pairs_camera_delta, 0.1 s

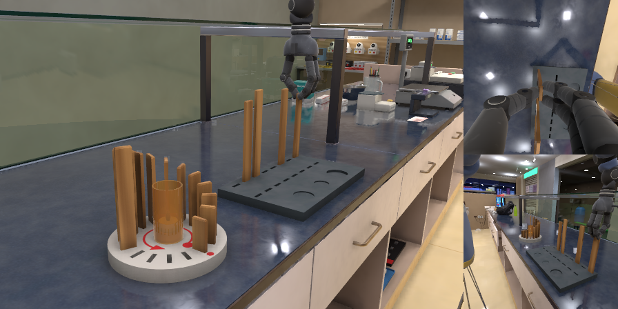R 216 -197 1346, 2 97 25, 81 13 -57, 2, tips 0 -13 176, 15 11 178, -15 12 177. Base. Camera 423, 2 -96 -28

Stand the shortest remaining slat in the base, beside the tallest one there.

position x=+1 y=-15 z=-5 rotation rx=+0.0 ry=+0.0 rz=+0.1 grip=-2 thumb thumb_x=+0 thumb_y=+18 thumb_z=-8 index index_x=+0 index_y=-14 index_z=-6 middle middle_x=+0 middle_y=-14 middle_z=-5 | base forward=+0 left=+0 turn_left=+0.0
